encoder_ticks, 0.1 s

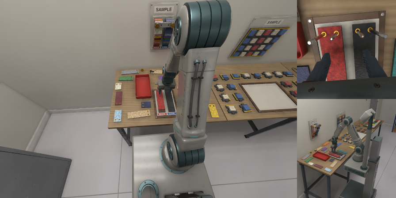R joints -4 24 -7 128 8 22 -8, 467 -13 65, 10 0 -99, -2 -100 0, 59. Torso joints 495. Base. Head -5 56. Camera -6 144 695, 56 -5 -83, -9 -100 0
2001,2319,1969,3509,2136,2300,1958,59,495,0,0,2048,1992,2685

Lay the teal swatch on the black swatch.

2096,2309,1984,3527,2142,2292,1875,59,495,0,0,2048,1992,2685
